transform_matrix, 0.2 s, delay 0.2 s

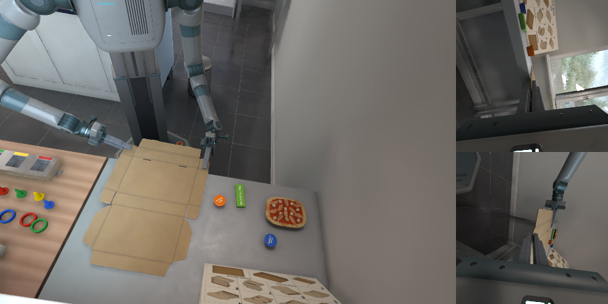R 304 -110 814, 42 81 -41, 19 36 91, 6. L 496 207 803, 89 -46 0, -2 -4 100, 2. Base. Camera 1060 -5 1757, -52 29 -80, 34 93 12
right matrix: -0.888 0.188 0.419 0.304 0.459 0.361 0.812 -0.110 0.001 0.913 -0.407 0.814; gripper: 0.006
left matrix: 0.457 -0.017 0.889 0.496 0.889 -0.040 -0.457 0.207 0.043 0.999 -0.003 0.803; gripper: 0.002
base: 0.000 0.000 0.000

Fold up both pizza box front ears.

right matrix: -0.890 0.334 0.312 0.307 0.457 0.647 0.611 -0.101 0.002 0.686 -0.728 0.825
left matrix: 0.401 -0.219 0.889 0.493 0.772 -0.441 -0.457 0.202 0.493 0.870 -0.008 0.818; gripper: 0.000
